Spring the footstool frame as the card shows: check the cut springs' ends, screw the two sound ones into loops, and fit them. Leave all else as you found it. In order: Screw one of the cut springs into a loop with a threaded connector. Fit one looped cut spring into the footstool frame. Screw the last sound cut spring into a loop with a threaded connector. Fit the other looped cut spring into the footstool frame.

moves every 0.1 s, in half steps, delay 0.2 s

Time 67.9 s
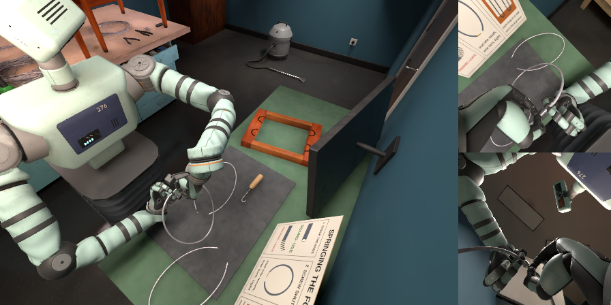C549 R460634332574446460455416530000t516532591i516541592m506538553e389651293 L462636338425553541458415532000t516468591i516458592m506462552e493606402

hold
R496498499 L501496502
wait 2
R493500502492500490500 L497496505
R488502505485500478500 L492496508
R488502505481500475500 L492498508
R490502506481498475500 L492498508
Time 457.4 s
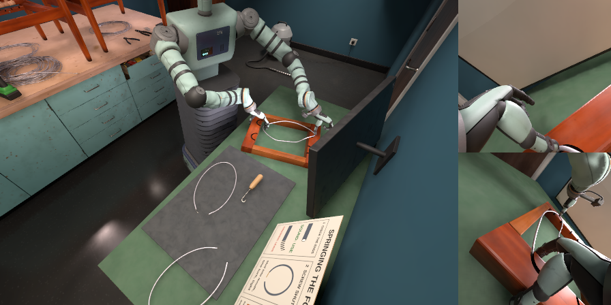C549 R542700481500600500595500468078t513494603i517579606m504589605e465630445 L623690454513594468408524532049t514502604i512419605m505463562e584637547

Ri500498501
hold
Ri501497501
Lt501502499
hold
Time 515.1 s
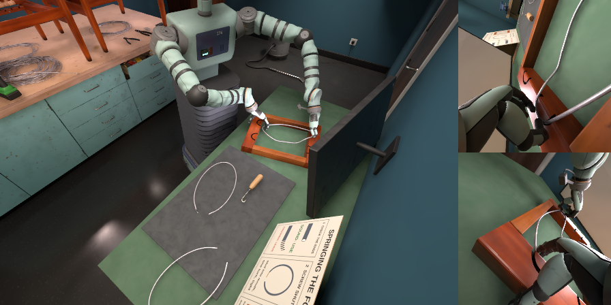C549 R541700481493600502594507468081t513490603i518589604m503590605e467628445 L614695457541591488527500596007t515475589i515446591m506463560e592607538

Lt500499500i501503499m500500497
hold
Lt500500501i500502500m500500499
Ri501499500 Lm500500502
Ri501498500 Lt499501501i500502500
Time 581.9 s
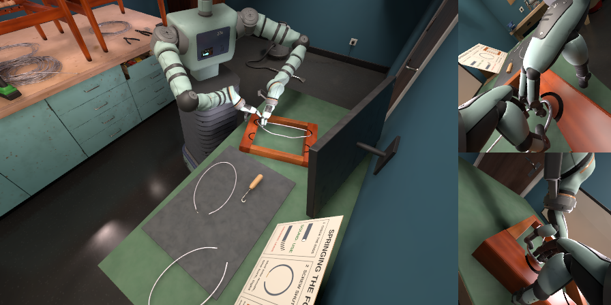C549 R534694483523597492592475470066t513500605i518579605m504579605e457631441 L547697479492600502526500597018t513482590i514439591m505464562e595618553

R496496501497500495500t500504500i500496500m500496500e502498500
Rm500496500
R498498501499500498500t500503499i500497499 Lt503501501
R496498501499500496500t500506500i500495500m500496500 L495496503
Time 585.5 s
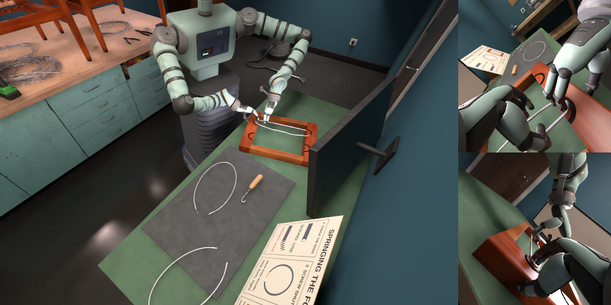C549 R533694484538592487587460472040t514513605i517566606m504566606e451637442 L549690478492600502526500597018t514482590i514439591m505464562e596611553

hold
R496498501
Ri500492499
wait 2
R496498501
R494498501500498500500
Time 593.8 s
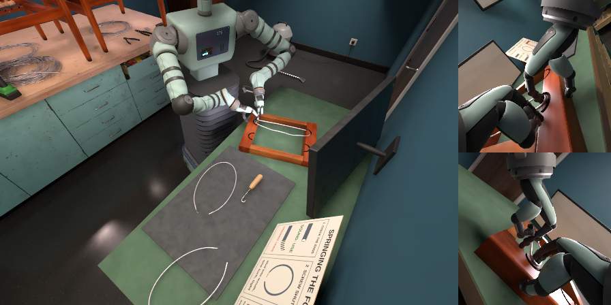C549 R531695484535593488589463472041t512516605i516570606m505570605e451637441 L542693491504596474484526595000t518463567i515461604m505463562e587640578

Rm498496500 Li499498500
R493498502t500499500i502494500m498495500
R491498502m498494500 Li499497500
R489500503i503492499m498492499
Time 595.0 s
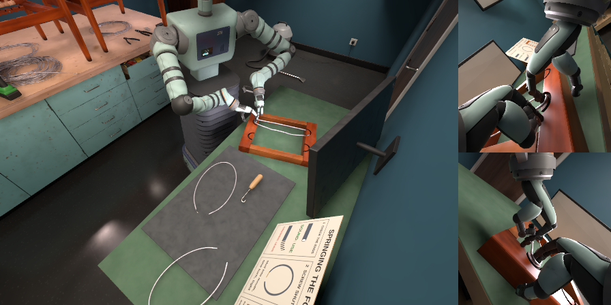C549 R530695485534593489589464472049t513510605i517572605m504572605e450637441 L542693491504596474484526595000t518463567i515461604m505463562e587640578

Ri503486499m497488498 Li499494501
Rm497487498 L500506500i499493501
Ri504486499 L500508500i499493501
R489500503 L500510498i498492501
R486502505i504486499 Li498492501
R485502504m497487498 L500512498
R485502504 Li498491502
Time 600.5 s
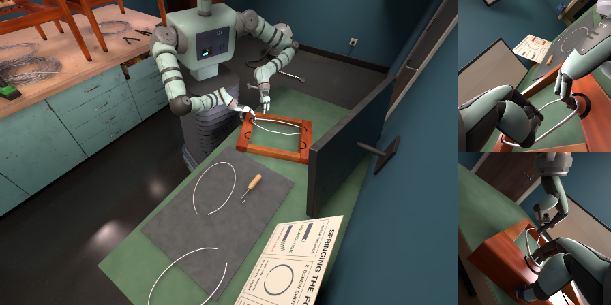C549 R529695485534593489589464472050t513506604i518568605m503569605e449637441 L549683487505597475479526594000t518463567i515460605m505463562e590634576

R520498495t501522498i500489499m500494499 L500498502
R517498496
R513498497t500518498i500492499m500495499
R509498498t500514499i500494499m500496499
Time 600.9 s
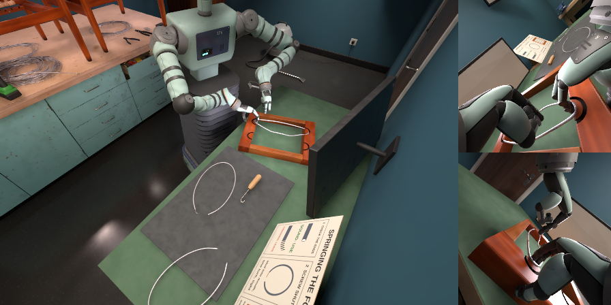C549 R533695484534594489589465472048t513507604i517566605m504568605e452636441 L550682487505597475479526594000t518463567i515460605m505463562e591633576

R507498498t500511499i500496499m500497499
Rt499509500i500497500
Rt499508500i500498500m499498500
Rt499508500
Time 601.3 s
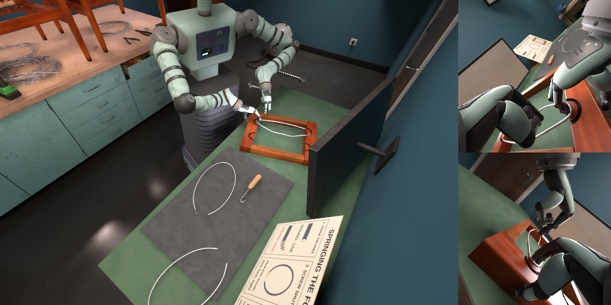C549 R535695484534594489589465472048t514507604i517566605m504568605e453635442 L550682487505597475479526594000t518463567i515460605m505463562e591633576

Rt500509500
Rt500511500i501497500m500497500
hold
hold
L500498500
hold
Rt499510499m499498499 L500498500
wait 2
R498498501t499509500
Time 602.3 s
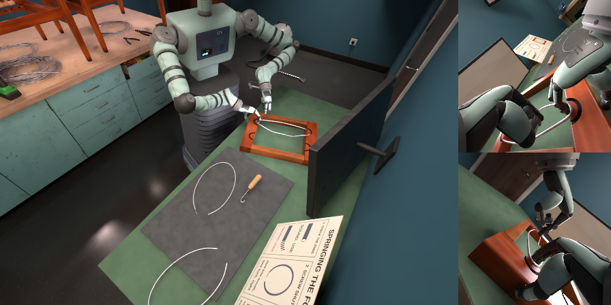C549 R535695484534593489589464472048t514506604i517566606m504568605e453635442 L550683487505597475479526594000t518463567i515460605m505463562e591633576

R493498502500498500500t499507500i500500499m499499500
R489498503t499503500i500503500m499501500
R489496503500498500500t499501500
R491496504499498498500i501501500
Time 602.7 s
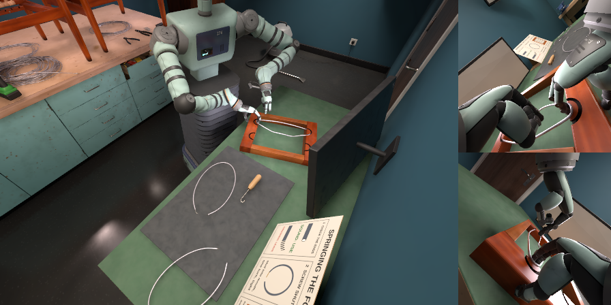C549 R534695484534594489590465473049t513508604i517568605m504570605e453635441 L550683487505597475479526594000t518463567i515460605m505463562e591633576

R493498502499498496500t500502500i501498500m499500500
R493498502499500496500t501511499i501494499m500496499
R496498501498500493500t500502500i501498500m500498500
R496496501498500493500t500505500i501496500m500497500
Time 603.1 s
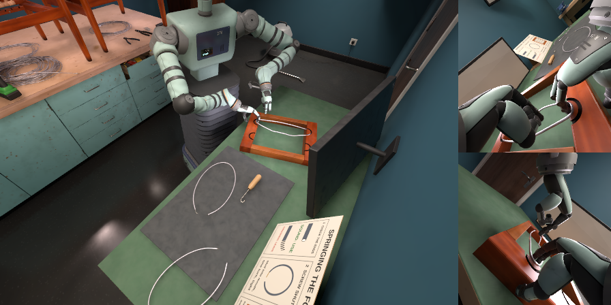C549 R533695484536593489589463474047t513511604i517570605m504571605e452636441 L550683487505597475479526594000t518463567i515460605m505463562e591633576

R496496501499500494500t500506500i501495500m499497500
R494498501499500496500e498500500
R494498501497500495500
R496496501498500493500t500506499m499497499
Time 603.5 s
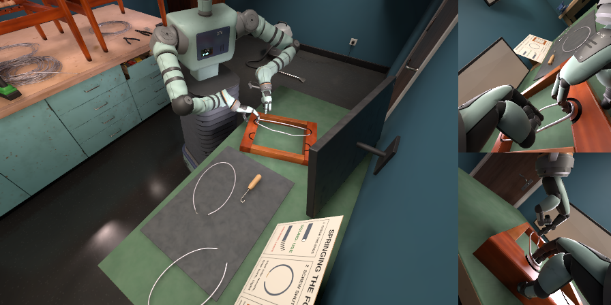C549 R533695484539591488588459475044t513513604i517570605m504570606e450637442 L550683487505597475479526594000t518463567i515460605m505463562e591633576

R496496501
R496498501
R496498501500500498500i500494500
hold
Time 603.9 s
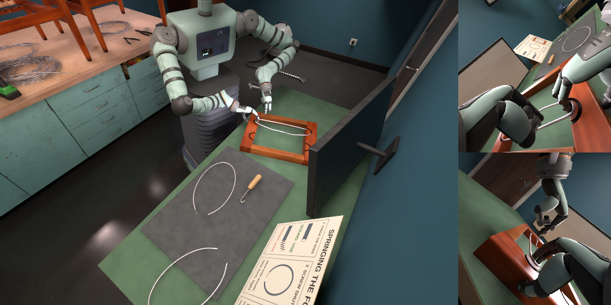C549 R532695484542590487586456475043t513514604i517570605m504570605e450638442 L550683487505597475479526594000t518463567i515460605m505463562e591633576

R496496501
hold
hold
hold
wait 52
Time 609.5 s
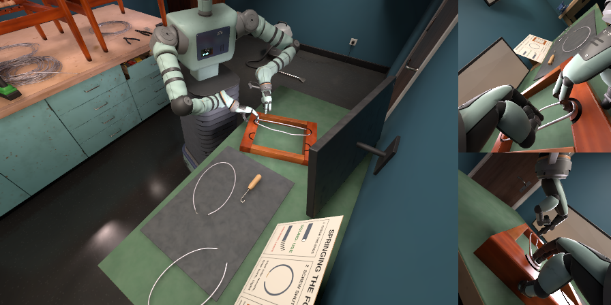C549 R532695485542590488586456475042t513515604i517570606m504570605e450638442 L550683487505597475479526594000t518463567i515460605m505463562e591633576

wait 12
L525498490495486497500e499502498
L552498480489474495500e496508499
L560498475487472495500
L560496475487472493500
L561496476487470493500
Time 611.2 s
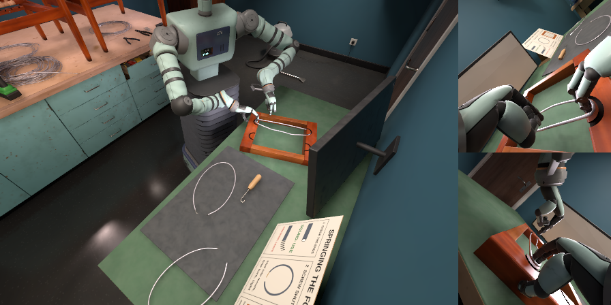C549 R532695485542590488586456475042t513515604i517570606m504570605e450638442 L558683484510595471468531590000t518463567i515460605m505463562e590634577

L560498475487470493500
L560502473489470493500e486524482
L560506471490468491500e482528473
L559508469490466491500e477534468
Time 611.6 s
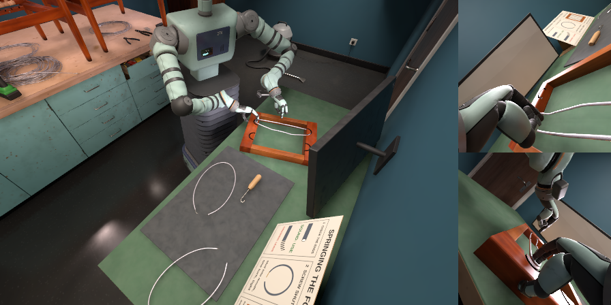C549 R532695485542590488586456475042t513515604i517570606m504570605e450638442 L573683478522592466451540577000t518463567i515460605m505463562e588638576

L557510469492466492500e476534463
L557510469492466490500e475532459
L557512469492468492500e476526455
L552526473495480495500
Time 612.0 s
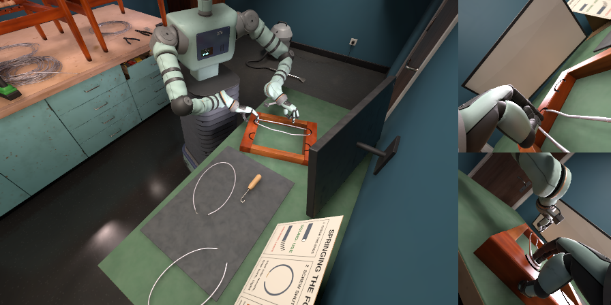C549 R532695485542590488586456475042t513515604i517570606m504570605e450638442 L587686471535588467436548560000t518463567i515460605m505463562e584645570

L544542478
L532540485
L520530493
L511516497
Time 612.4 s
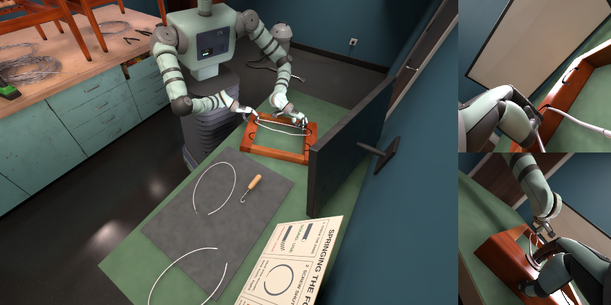C549 R532695485542590488586456475042t513515604i517570606m504570605e450638442 L600695465542586470431551550000t518463567i515460605m505463562e580648561

L504502499
L502498499
L502498499
hold
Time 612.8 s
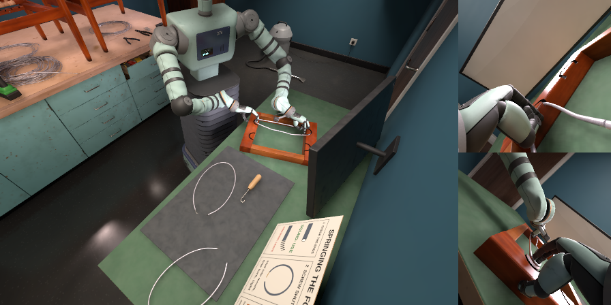C549 R532695485542590488586456475042t513515604i517570606m504570605e450638442 L602697465542586470431552550000t518463567i515461604m505463562e580649560

L500498500i499498501
hold
Li499496501
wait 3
R496496501500500502500
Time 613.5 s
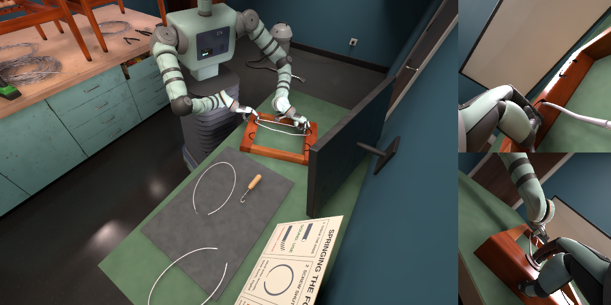C549 R532695485542590488586456475042t513515604i517570606m504570605e450638442 L602698465542586470431552550000t518463567i515463603m505463562e580649560

R493496502501500504500 L500496500i499495502
R493496502502500507500t500502500i501495500
R493496502502500507500t500497501i501497500m500498500 L502496500i499494502
R491496502t500493501i501498500m500499500 Li498493502
R489498503 Li498492503
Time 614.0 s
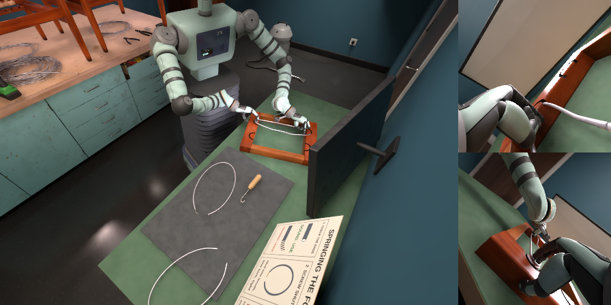C549 R532695485539591488588459475041t513516604i517570606m504570605e450637441 L602698465542586470431551550000t518463567i515463603m505463562e580648560

R489498503t500496500 L502496500
R489498503i501494499m499496499 Li498491503
R486498505i501493499m499495499 L504496501i498489503
Ri501491499m498493499
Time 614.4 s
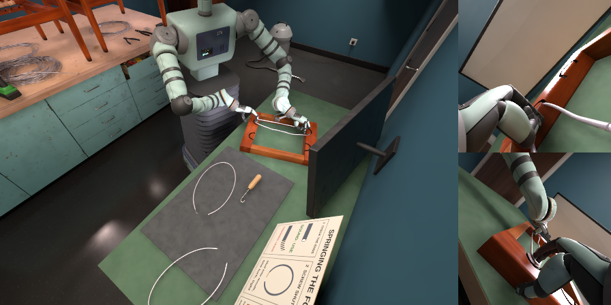C549 R531695485538592489588461474051t513510605i517574606m504573606e450637441 L602697464541586470431551551000t518463567i515464603m505463562e580648560

R491496504i502489500m498492499 Li497487504
R491496504i502487500m498491499 Li497486504
Ri502486500m498490499 L504496499i497485504
Ri502485500m498489499 Li497486504
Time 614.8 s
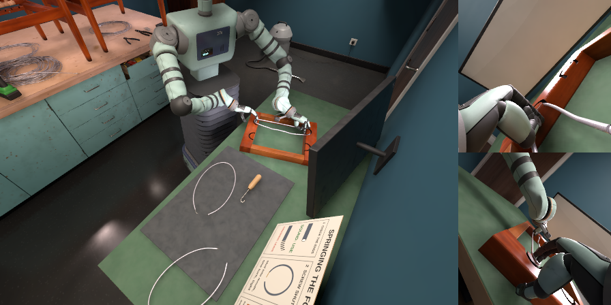C549 R530695485538592489588461474052t513510605i517576605m504574606e449637441 L602697464541586470431551551000t518463567i515465603m505463562e580648560

Ri502484499m498489498
Ri502483499m498488498 Li497484504
R491498504498498500500 Li496481505
R485498503491494502500i502483498m498488497 L504498499i496480505
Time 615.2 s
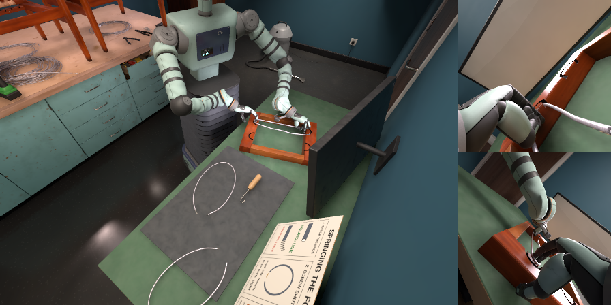C549 R530695485538592489588461474051t513510605i517574605m504572606e449637441 L602697464541586470431551551000t518463567i515466602m505463562e580648560

R481498504487488503500i502482498m498488497e506482491 L506498499i496479505
R481498504491488504500m498488497 Li496479505
R483498504495492503500i502481498 L511498498
R480498505496492501500i502480497m498487497 Li496479506
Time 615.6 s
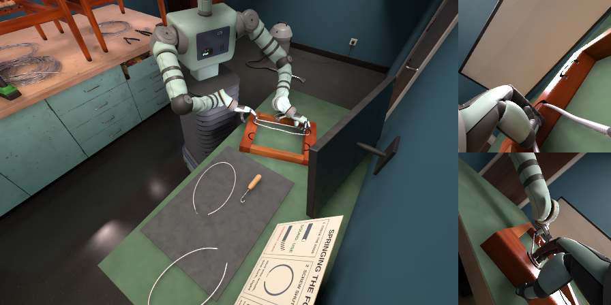C549 R529695484537592484590461482050t513510605i517573605m504571606e450636440 L602697464541586469431551551000t518463567i516467602m505463562e580648560

R480498505496492501500i502479497 L511500498i496477506
R482500506500496500500i502478497m498486497 L511500498
R484502506504498499500i502477497 Li495472508
R486504505504498499500i502476496m498485496 Li494468509
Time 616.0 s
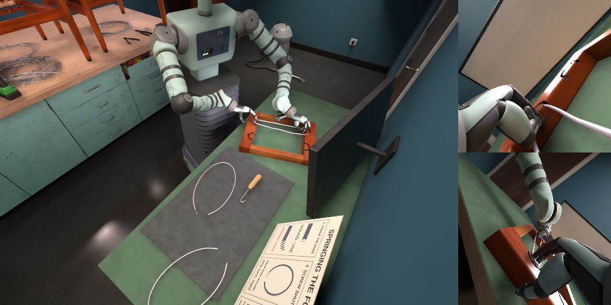C549 R528695484537591483591461487050t513510605i517573605m504571605e451633439 L602697464541586469431551551000t518463567i517470599m505463562e580648560

R486504505504498499500 Li494467509
Ri502475496 Li494466508
Ri502475495m498484496 Li494465508
Ri502474495 Li494465507
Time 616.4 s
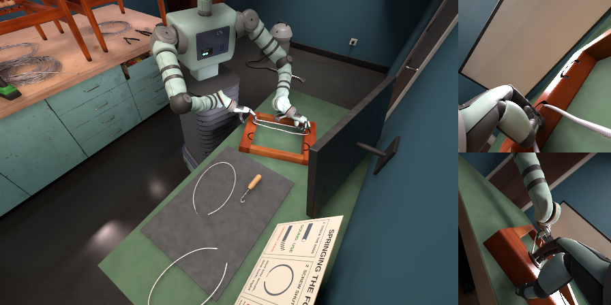C549 R528695484538591485591460487050t513510605i517573605m504571605e450633439 L602697464541586469431551551000t518463567i516469600m505463562e580648560

hold
R484504506i502473495m499483497 Li494465507
Ri502473494m499483496
Ri502472494 Li494464507
hold
R484504506506504501500i502471494m499482496 Li494463507
R484506508508510502500i502471493 Li494462507
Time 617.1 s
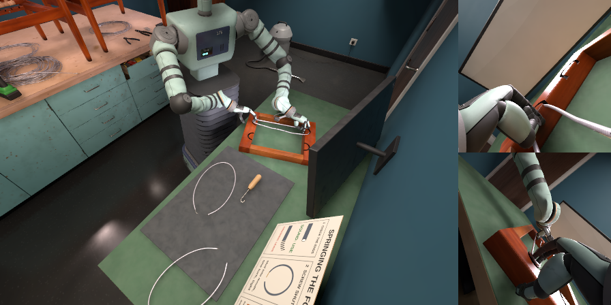C549 R528695484538591485591460487049t513510605i517572605m504571605e450634439 L602697464541586469431551551000t518463567i516469601m505463562e580648560

R484508508508508502500m498481496 Li494460507
R482510508506502501500i501471493 Li493459507
R482512506
R482516506505498503500i500470493m498480496
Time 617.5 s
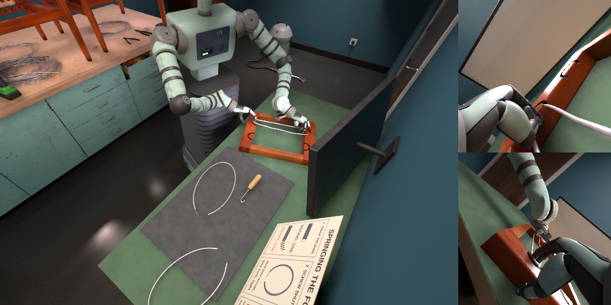C549 R528695485538591486589460480049t513510605i518571605m504571605e449636440 L602697465541586469431551551000t518463567i516468601m505463562e580648560

R482518506505498497500 Li493459506
R482520506500498490500m498479496e485518504
R482522506499498487500i501469492m498478495
R482522506499498487500 Li494460506
